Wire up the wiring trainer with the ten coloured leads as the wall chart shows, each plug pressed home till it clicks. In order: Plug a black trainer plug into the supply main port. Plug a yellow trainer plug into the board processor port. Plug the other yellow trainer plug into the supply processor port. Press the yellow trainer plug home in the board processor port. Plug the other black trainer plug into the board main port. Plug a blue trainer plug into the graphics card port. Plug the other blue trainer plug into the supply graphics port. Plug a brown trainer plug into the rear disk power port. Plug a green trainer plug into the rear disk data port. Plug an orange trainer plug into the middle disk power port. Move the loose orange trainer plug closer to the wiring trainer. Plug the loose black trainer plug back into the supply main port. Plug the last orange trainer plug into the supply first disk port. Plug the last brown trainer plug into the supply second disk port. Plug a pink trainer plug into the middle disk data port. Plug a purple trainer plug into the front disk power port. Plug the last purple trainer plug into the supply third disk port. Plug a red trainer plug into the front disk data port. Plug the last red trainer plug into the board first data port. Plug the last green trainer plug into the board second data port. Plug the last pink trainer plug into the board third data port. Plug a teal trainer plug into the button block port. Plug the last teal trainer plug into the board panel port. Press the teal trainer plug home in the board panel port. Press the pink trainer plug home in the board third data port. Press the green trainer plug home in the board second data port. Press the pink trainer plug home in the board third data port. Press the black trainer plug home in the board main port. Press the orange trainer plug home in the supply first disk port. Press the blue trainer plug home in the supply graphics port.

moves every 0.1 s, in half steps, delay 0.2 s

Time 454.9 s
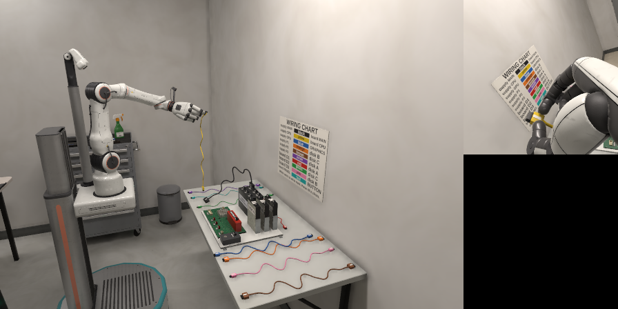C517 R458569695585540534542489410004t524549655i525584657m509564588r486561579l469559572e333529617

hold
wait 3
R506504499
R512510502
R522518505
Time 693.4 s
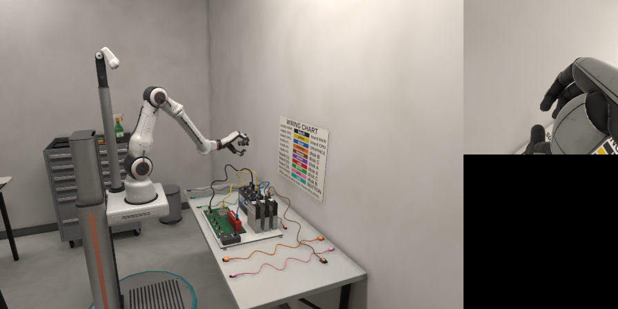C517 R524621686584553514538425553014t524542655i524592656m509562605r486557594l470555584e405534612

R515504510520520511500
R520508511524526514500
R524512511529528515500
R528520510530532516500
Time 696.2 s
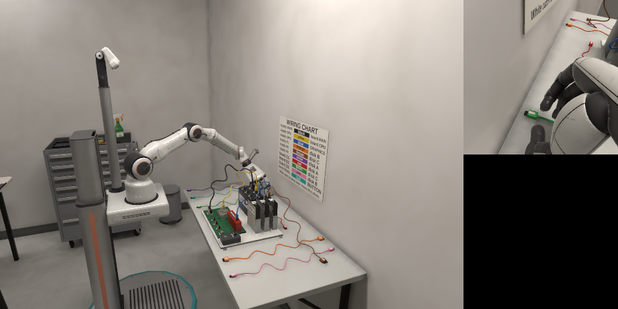C517 R556691689544588516535500406014t524542655i524592656m509562605r486557594l470555584e444587647

hold
hold
R510502487
R523508477502502501500
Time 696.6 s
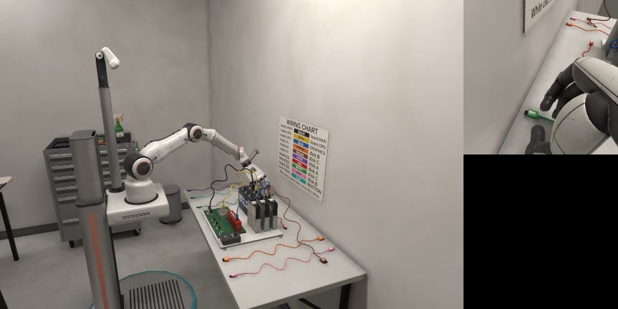C517 R556691689544588516535500406014t524542655i524592656m509562605r486557594l470555584e444588647

R528520471
R524528476501502498500
R514532483
R506530492
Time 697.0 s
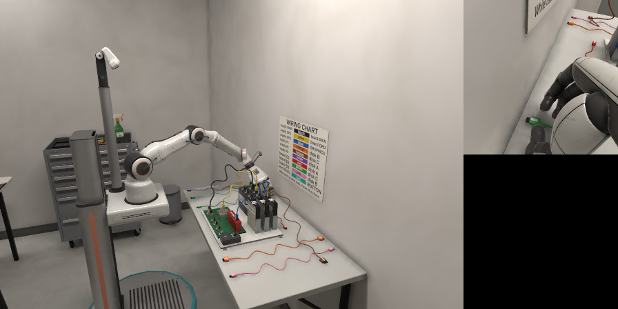C517 R561694685544589516534500406014t524542655i524592656m509562605r486557594l470555584e447591646

R501522496
R500514497500500500500
R500508497
R498504499
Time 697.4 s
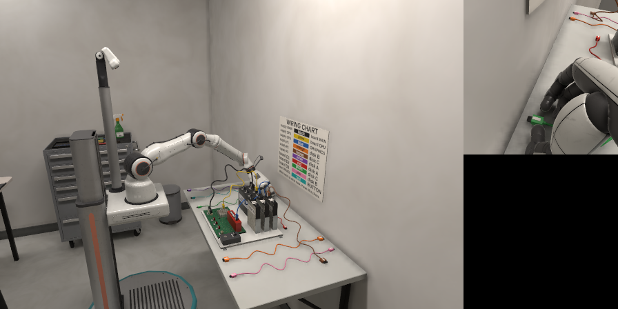C517 R563700683544588516534500406014t524542655i524592656m509562605r486557594l470555584e448596646

R498500499
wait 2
Rt500505500i500495500
R498498499
hold
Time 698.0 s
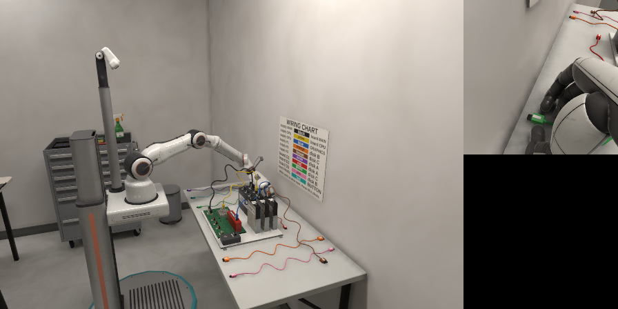C517 R563702683544588516534500406014t524542655i524592656m509562605r486557594l470555584e449597646

Rt500502500i500495500
Ri500495500
Rt500502500i500495500
Rt500503500i501495500
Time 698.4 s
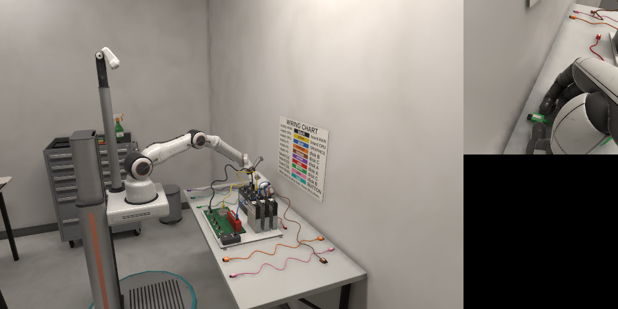C517 R563702684544588516534500406006t524547655i525587657m509562605r486557594l470555584e449597646

Rt500504500i501495500
Rt500504500i501494500
Rt500502499i500497498
Rt501508496i501492495m500500497r500500496l500501497
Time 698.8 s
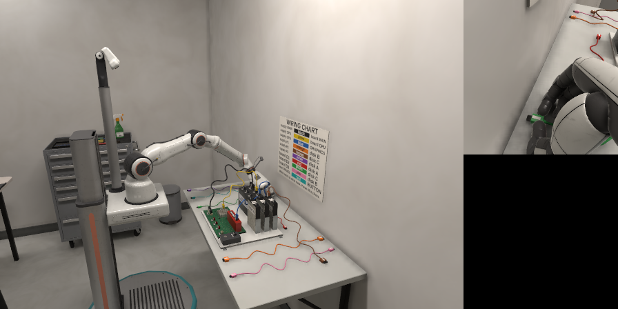C517 R563702684544588516534500406001t524549655i526582657m509562605r486557594l470555584e449597646

Rt502514492i502487491m500500495l501500496
Rt502515492i503485491r500500496l501501496
R498490496502500497500t502517492i503484491m500500495r500500496l501501496
R495480496505500491500m500500496r500500496
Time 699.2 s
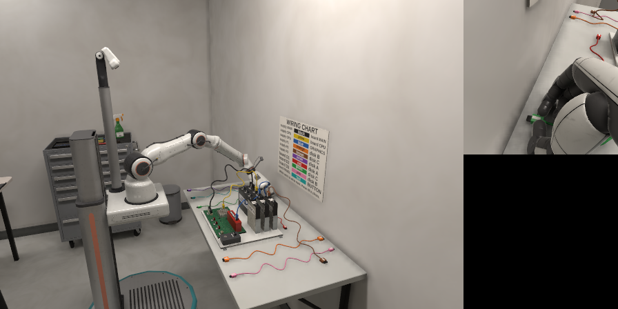C517 R563702684544588516534500406000t524550655i526580657m509562603r486557592l470556583e449597646

R491468495507500485500t502513494i503487493m500500496r500501496l501501497
R488462496509498479500t502508497i502491496m500500496r500501496l500501497
R487446494510498472500i501492496m500500496r500501496l500501497
R485436493513498467500t501508496m500500496r499501496l500501497
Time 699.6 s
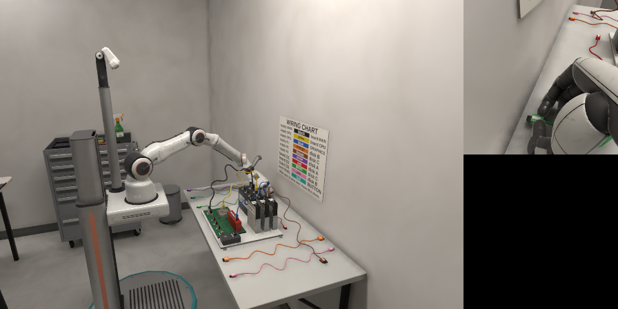C517 R562698683549585519534501406000t524550655i526580657m509562597r486557586l470557578e447591646

R485430493516496464500t501510496i502491495m500500496r499501496l500501497
R487428494515496461500t501511495i502489494m500501497r499501497
R487422497515498461500t502513494i503488493m500502498r500502498
R488416498517498462500t502514493i503486492
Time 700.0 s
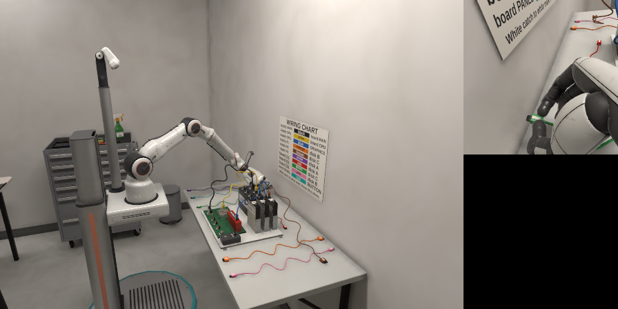C517 R560685683567569528537502407000t524550655i526580657m509562591r486558581l469559574e442577643

R491408498517496462500t502516492i503485491m500501499r500502499
R494400498517496462500t502516492i502484491
R495398496516496467500t502517492i501483490
R497394498515496468500
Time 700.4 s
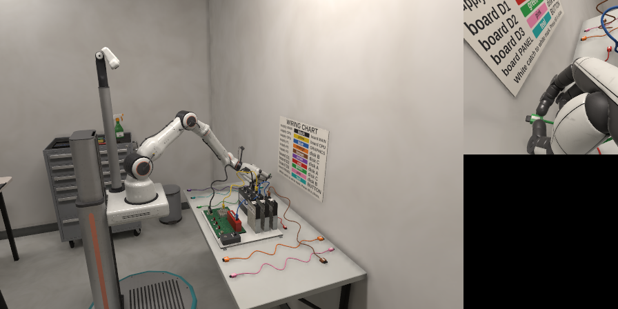C517 R559668683580547536540503408000t525551655i528579657m509564589r486560580l469559572e437568641

R498394496514496473500
R500394497511496476500
R499392494511496480500t502516492i503485491l500501500
R502390494509496482500t503517492i504484491
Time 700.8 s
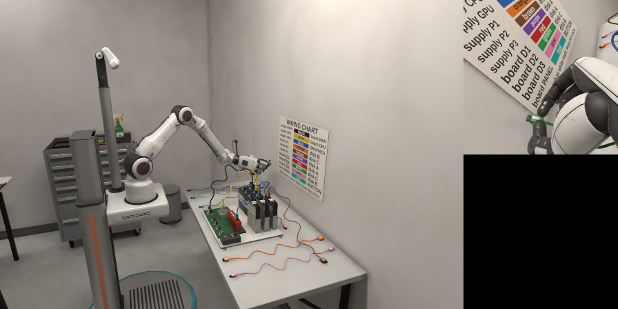C517 R558642684587520544545503411000t524550655i526580658m509564589r486561579l469559572e432560637

R503390492508496483500t503516492i503485491
R502392494508496486500t502511495i501489494m500500499r499501499l500500499
R501392496506496489500t501509495i498490494
R501388496503496492500t503511494i501488493l501500500
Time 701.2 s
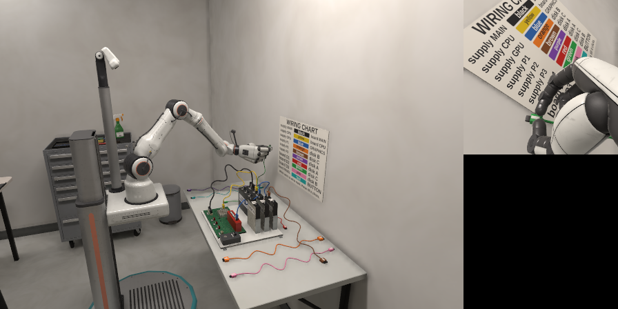C517 R558618683588505548548503412000t524551655i530579658m509564589r486561579l469560572e427552631

R500388497504496495500t503512494i502487493m500500501
R500388497t503513494i502488493
R501396493501498498500t503514493i503487492
R503402490t503515493i502486492
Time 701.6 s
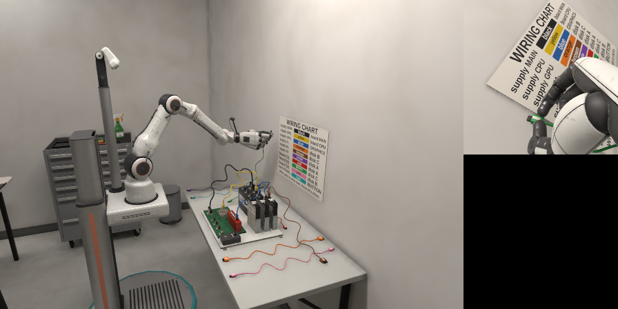C517 R559594683586499551551504414000t524550655i526579658m509564588r485561579l469560572e419544624

R505420484500498500500
R508436481t502514494i502487493
R505454481t503515493i503486492
R502468484t502511495i502490495m500500499
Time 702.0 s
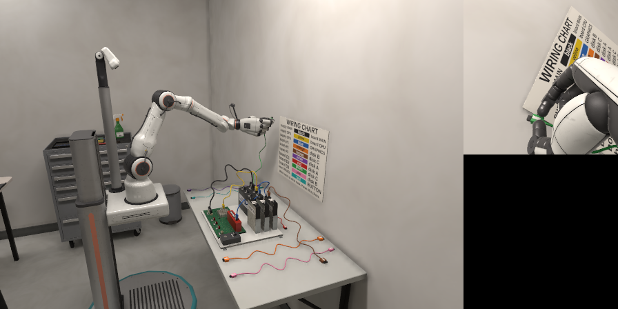C517 R559574682586498552552504415000t524550655i526579658m509564589r485561579l469560572e413539618

R503478487t502509496i501492496
R502486491
R499492494
Rm500500501
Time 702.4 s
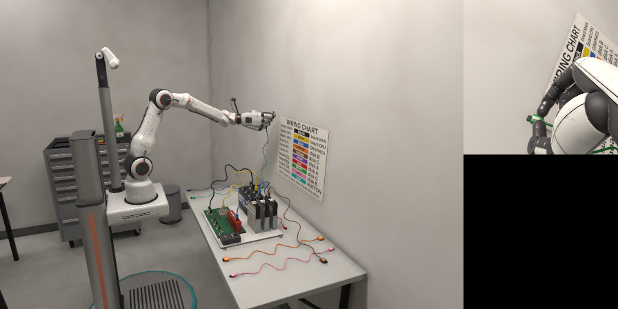C517 R561567679585499552552504415000t524550655i526579658m509564589r485561579l469560572e411537615

hold
hold
hold
hold
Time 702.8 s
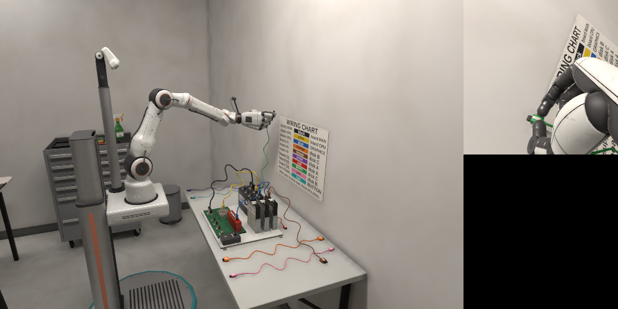C517 R561566678585498552552504415000t524550655i526579658m509564589r485561579l469560572e411537615

hold
hold
hold
hold
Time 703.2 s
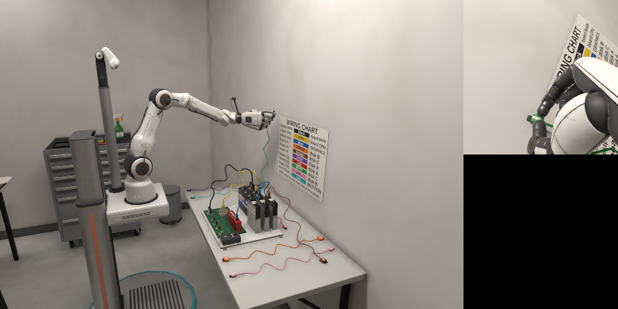C517 R561566678585498552552504415000t524550655i526579658m509564589r485561579l469560572e411537615

hold
hold
hold
B500495500
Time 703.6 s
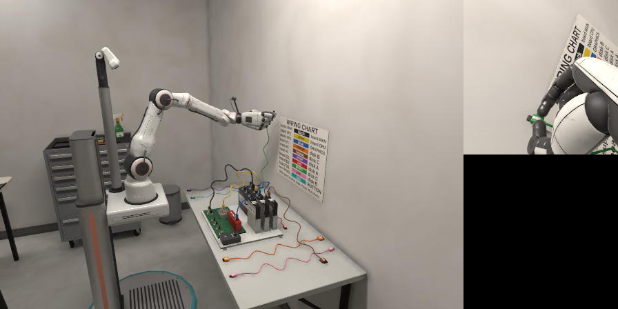C517 R561566678585498552552504415000t524550655i526579658m509564589r485561579l469560572e411537615

B500486500
R501498493500500500500 B500476500
B500467500
B500458500
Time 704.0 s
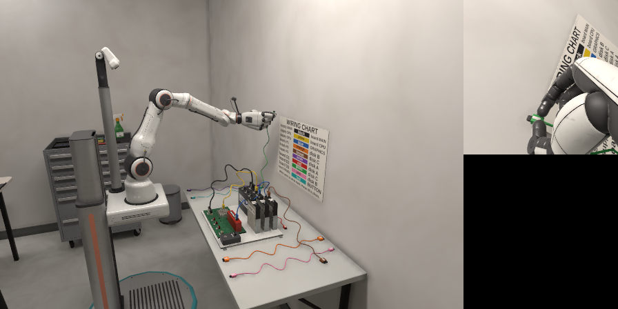C517 R562566677586498552552504415000t524550655i526579658m509564589r485561579l469560572e412537613

B500449500
B500444500
B500438500
B500435500
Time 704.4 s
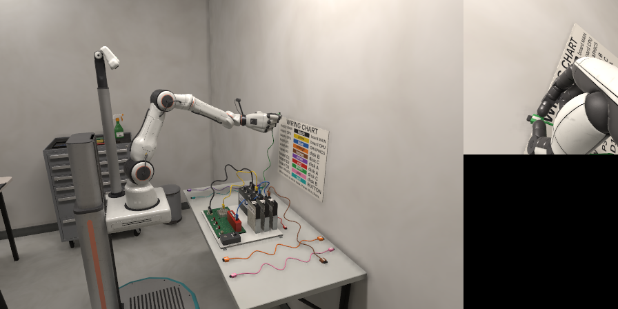C517 R567566662586498552552504414000t524550655i526579658m509564589r485561579l469560572e418537596

B500431501
B500431501
B500432500
B500435500
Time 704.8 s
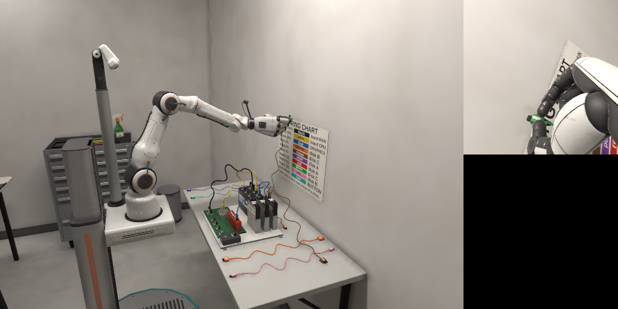C517 R576566637586498552552504415000t524550655i526579658m509564589r485561579l469560572e428537570

B500438500
B500442500
B499449500
B499456500
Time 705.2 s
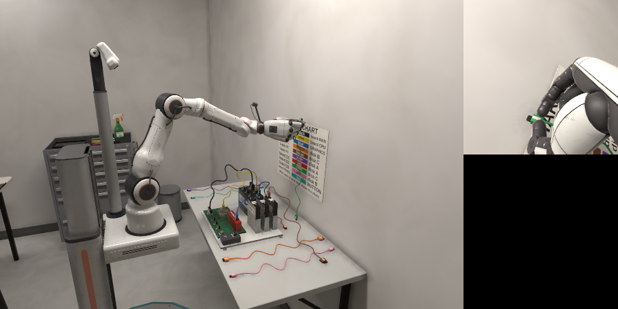C517 R586566610585498552552504415000t524550655i526579658m509564589r485561579l469560572e438537543

Rt503510495i502491495 B500464500
B501473500
Rt502511495 B500483500
hold
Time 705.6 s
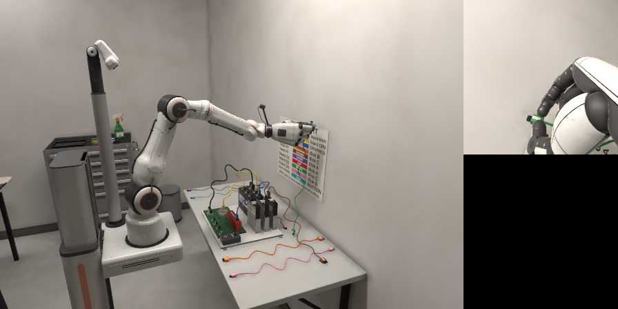C517 R594566588585498552552504415000t524550655i526579658m509564589r485561579l469560572e444537525

Ri502490495
Rt502512494
R498498499
hold
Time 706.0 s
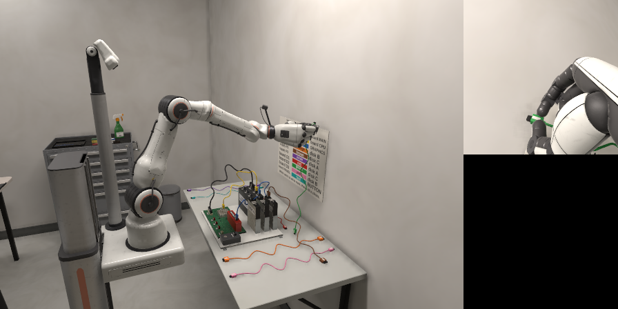C517 R596566584585498552552504415000t524550655i526579657m509564589r485561579l469560572e446537521

hold
hold
hold
hold
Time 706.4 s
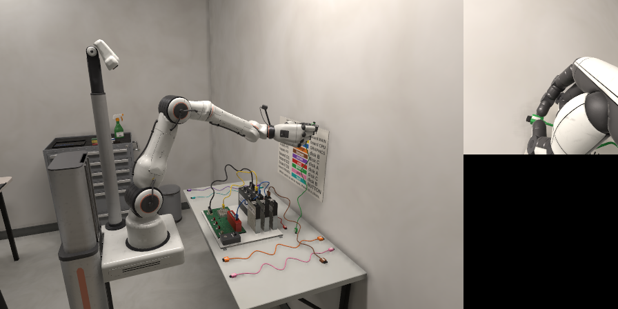C517 R596566585585498552552504415000t524550655i527579658m509564589r485561579l469560572e446537521

R499498494
R502498491
R504496485500502500500
R505496478
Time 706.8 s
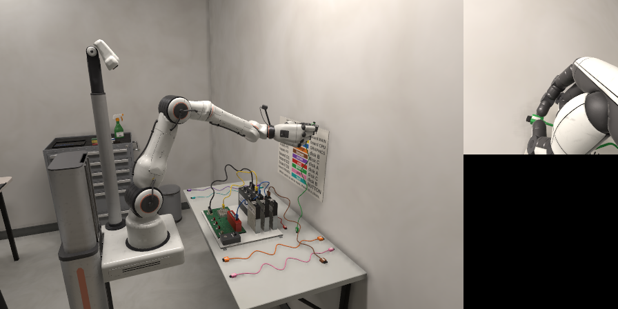C517 R596566585585498552552504415000t524550655i527579658m509564589r485561579l469560572e446537521

R508496471499502502500
R513494464500502503500
R516492457499502504500
R517494450498500506500
